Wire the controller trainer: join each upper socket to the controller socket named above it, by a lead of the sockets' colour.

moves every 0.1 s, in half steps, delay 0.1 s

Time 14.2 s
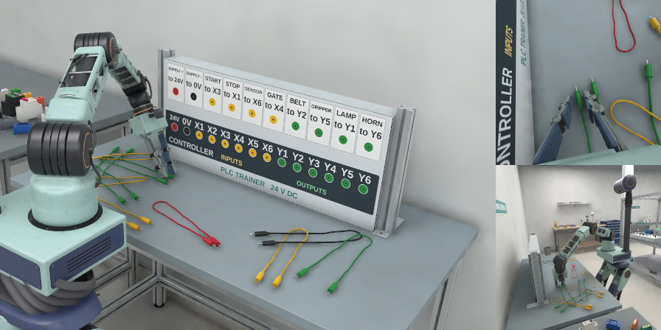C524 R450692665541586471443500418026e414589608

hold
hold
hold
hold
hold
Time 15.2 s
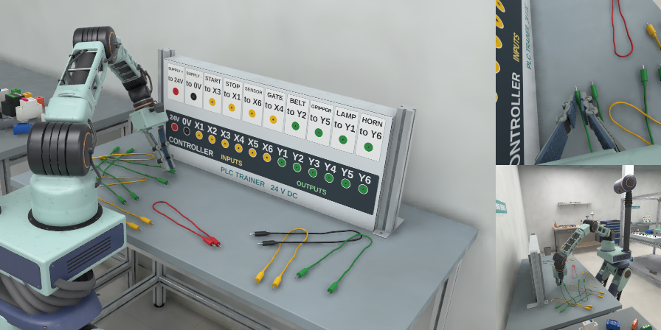C524 R451686664542587472444500417011e414583606

R563466457500466502500
R561478457498462500500
R562482455498462498500
R562484455500462500500
R562484455500462500500
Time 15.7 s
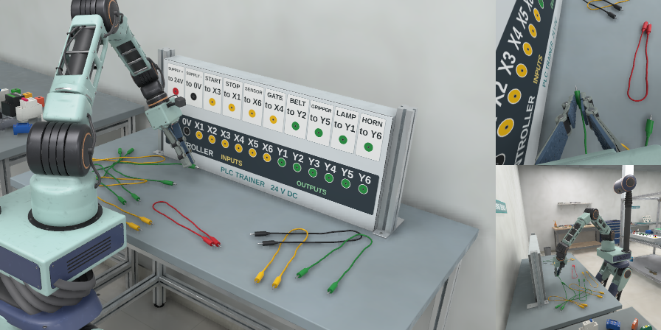C524 R468677652548587486472500404011e418563594

R564486455500462500500
R563486457500462500500
R564486455500462500500e534460452
R562486455500462500500e536464452
R563488457500462500500
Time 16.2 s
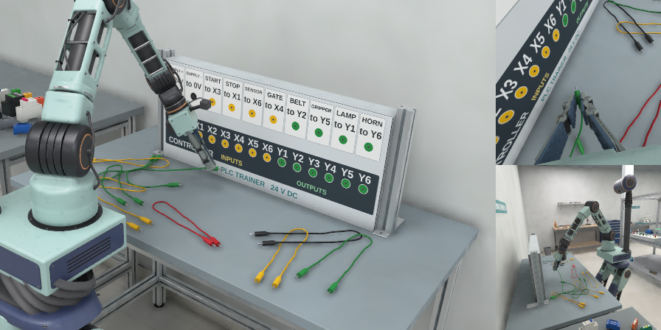C524 R485673640550587504508500400011e425549581

R563488457500464500500
R564488455500464500500
R563486457500462500500
R563486459500462500500
R565488459500462500500
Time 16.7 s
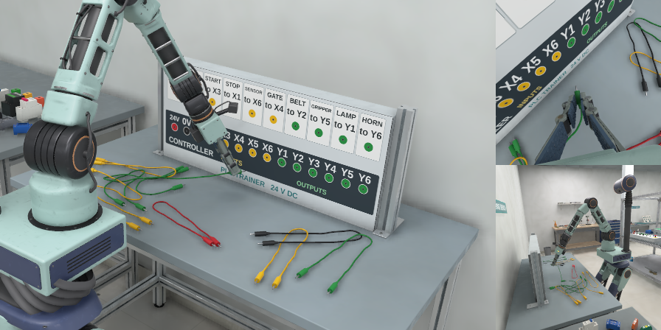C524 R502670629545587521542500409011e435542568

R561490463500466500500
R554490466500468500500
R552490468500470500500
R554490470500472500500e574512420
R559490473500472500500e574520418
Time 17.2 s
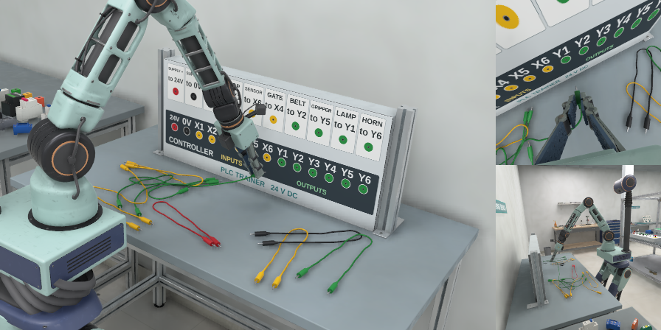C524 R517667619537587534568500427011e455541549

R563490479502474500500e574530418
R567490498502480500500e567538441
R566492520500488500500
R551498530500494498500
R529500527
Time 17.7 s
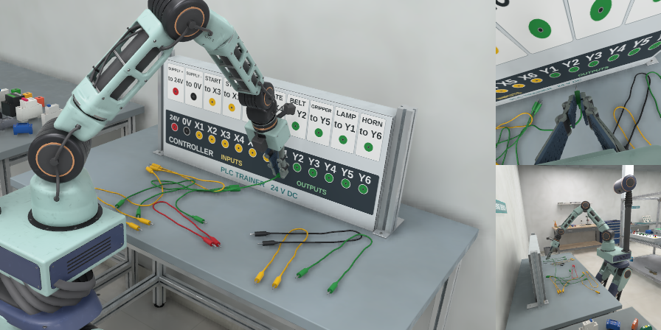C524 R534664617529587541581501442011e473549533

R512498517
R505498507
hold
hold
hold
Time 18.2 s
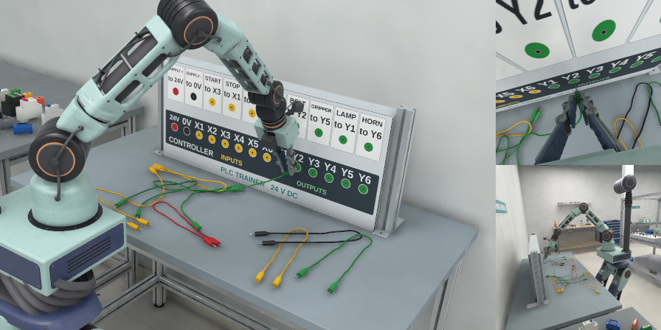C524 R539664621529586541582500443011e476552534

hold
hold
R500502502
R501502506
R503504510
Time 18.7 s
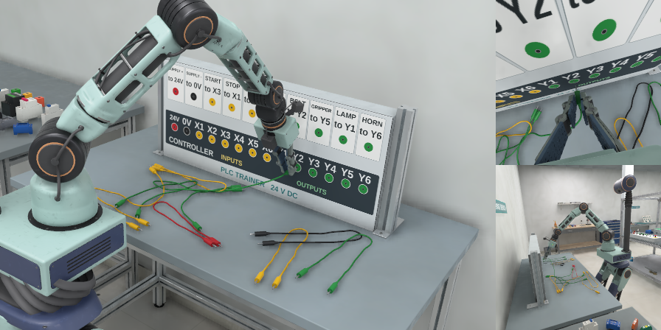C524 R538664621529586541582500443011e476552535

R503502510
R505500511
R507500509
R507502509
R507500509
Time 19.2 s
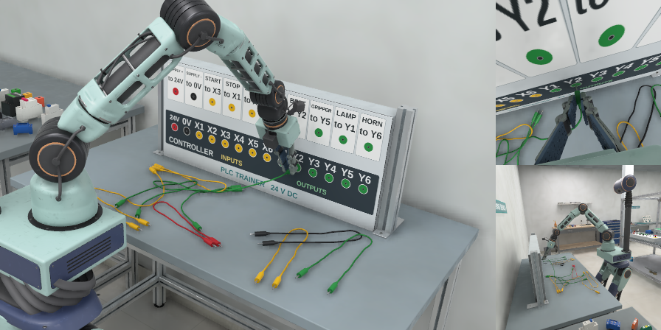C524 R540665624529586541582500443011e477553537

R507498511
R505500511
R505500509
hold
hold
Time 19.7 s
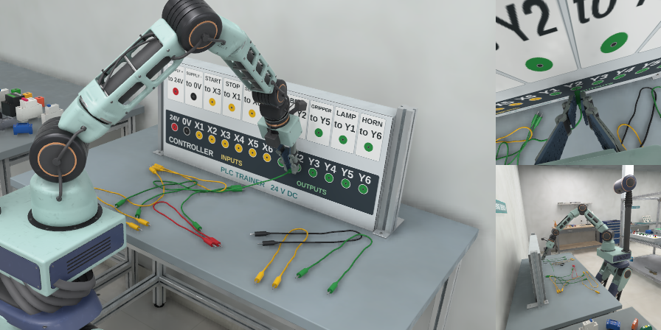C524 R541665625529586541582500442011e478554538

hold
R503500506
R507500513
R508500515
R510500517
R512500521
R514500522
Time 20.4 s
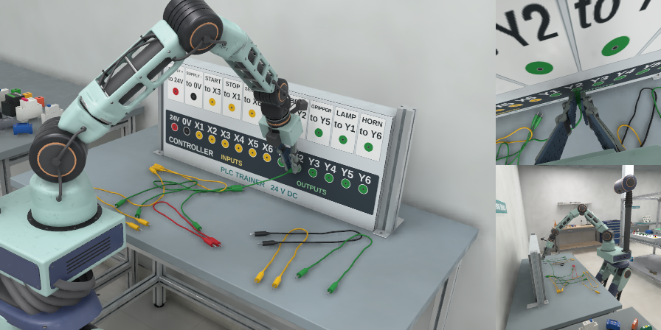C524 R541665626529587540582500442011e478555539

R510500519
R510500519502500498500
R506500515
R503500508
R501500506
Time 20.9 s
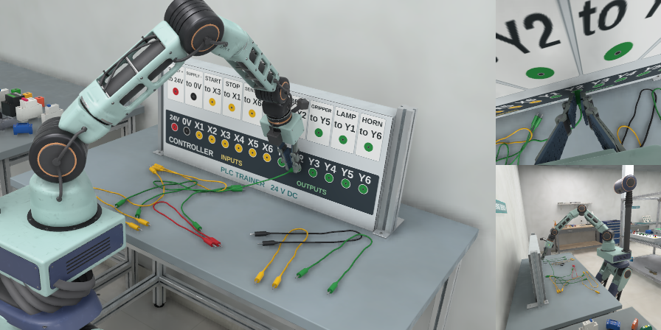C524 R542665627528587539582499442011e479556540

R501498506502498500500
R501498506
hold
R500500500500500500500
hold
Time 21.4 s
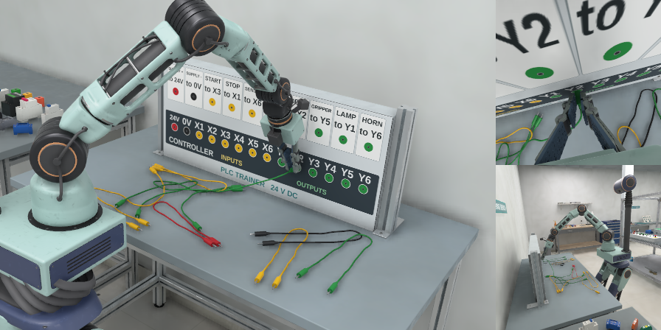C524 R542665627528587540582500443011e479556539

hold
hold
hold
R500500500500500500516
hold
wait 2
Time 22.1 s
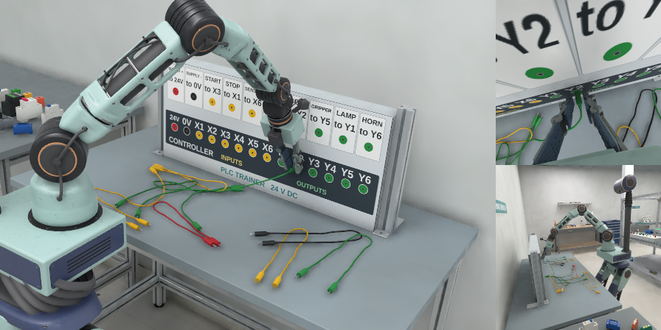C524 R542664627528587540582500443028e479556539

R496492498
R491474491502500498500
R480458482502506498500
R467450470502518500500
R457458467500528500500
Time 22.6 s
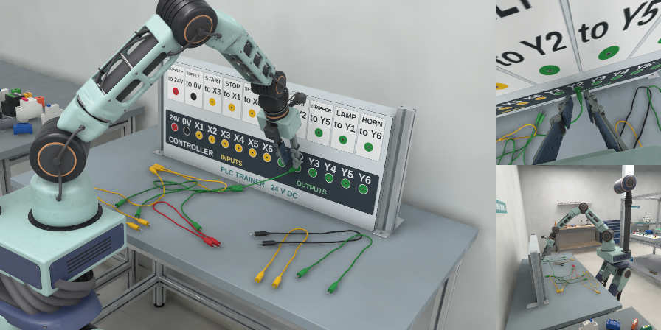C524 R539658624530587540580500440027e475551537

R453478470498534500500
R455498475498536500500
R456506477500536500500
R456510477500538500500
R454512479500538500500
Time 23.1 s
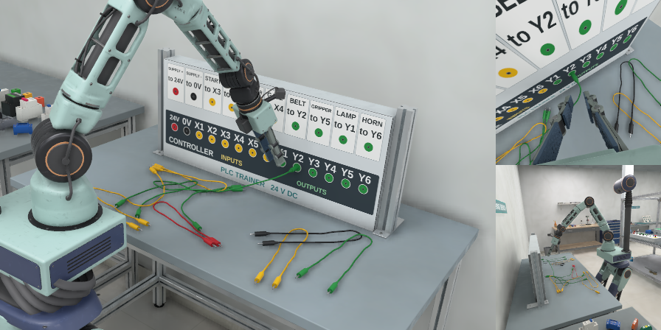C524 R527655616541586529558500418027e455539544

R454514481498538500500
R456514479498538500500
R458516481500538500500
R456518481500538500500
R456518481498538500500
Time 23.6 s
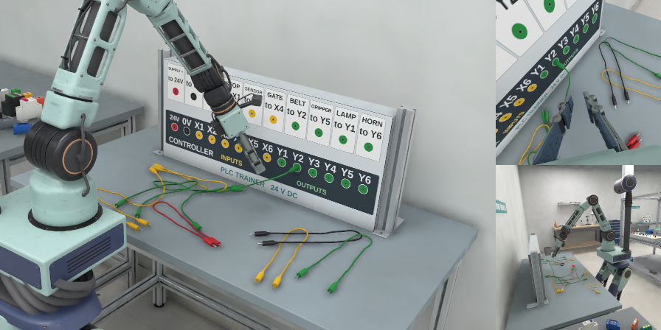C524 R515659611549586513526500403027e439536554

R458518481498538500500
R456518481500538500500e484504518
R458516479500538500500
R458516479500538500500
R456518483500538500500
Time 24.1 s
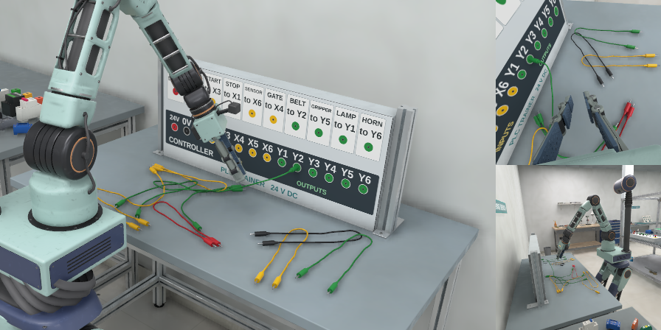C524 R503663605551586496491500400027e433537560

R456520481500538500500
R458518481498536500500
R460518481498536500500
R460518481500538502500
R460520479500538502500
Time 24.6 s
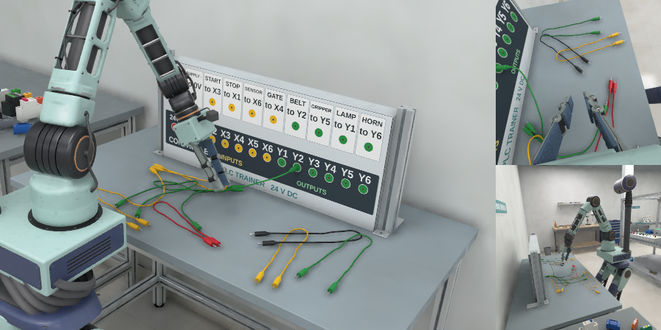C524 R492668600547586479458500409027e430540567

R460520479500536500500
R460522481500536500500
R460526477500538500500
R464536478498532500500
R472552477500520500500
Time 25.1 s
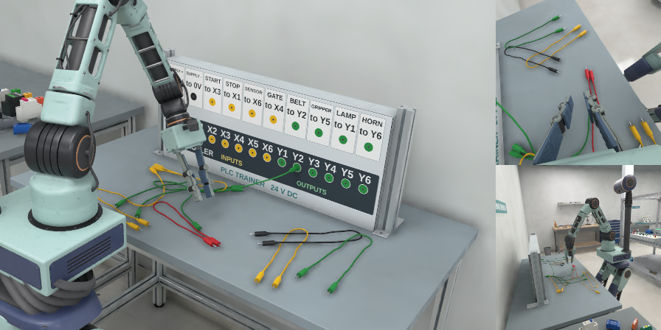C524 R481674595537586464429501429027e429544573

R484556480500510502500
R496544485
R501530494
R502514498
hold
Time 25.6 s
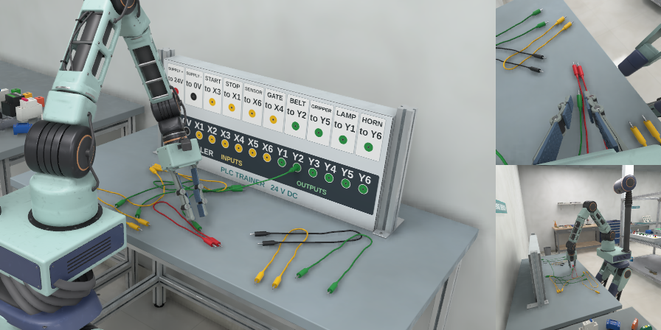C524 R478686591533586461425500434027e429550580

hold
R500500500
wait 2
R500500502500504500500
R498502504500512500500
R497504506500518500500
R497506508502518500500
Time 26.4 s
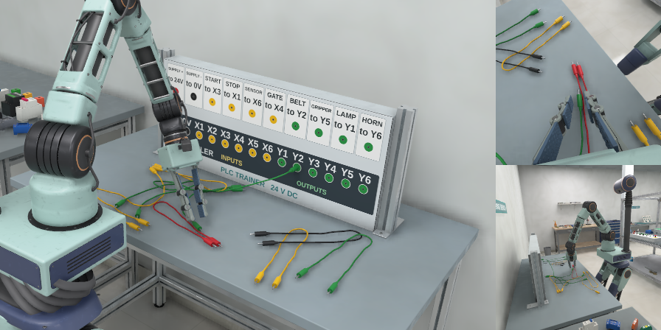C524 R478686591532586460422500437027e430550581

R499506506502514500500
R500508504502508500500
R500512502
R500512500
R500512500
